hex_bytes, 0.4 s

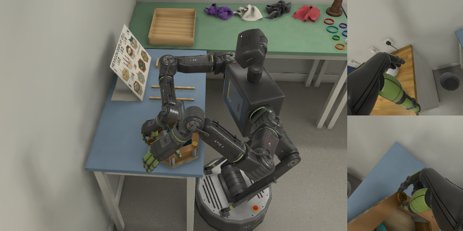R -152 1242 947, 0 100 0, -100 0 9, 6, tips 4 31 125, 26 58 126, 7 45 69, -10 41 63, -21 40 56. L -64 920 618, 1 100 0, 97 -1 26, 96, tips 15 12 123, 21 -106 124, 4 -106 125, -13 -107 122, -28 -104 102. Base. Camera 2207, -2 75 67, 100 3 0

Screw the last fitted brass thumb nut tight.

7FC7FF807800800800FFF82681B7DF7DB8067EA8008008008008008008008008008047FF7FF800800800000800800800800800800800800800800800800800800800800800800
